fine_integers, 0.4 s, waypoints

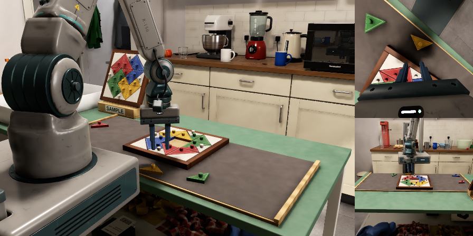R 415 -26 70, 1 0 -100, -56 83 0, 30. Base. Camera -332 -496 423, 84 46 -29, 48 -88 0
41518,-2564,6985,-9264,29966,-15,3028,0,0,0

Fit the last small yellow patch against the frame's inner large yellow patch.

35992,-3490,6050,-9279,30012,5,3028,-2,-1,2
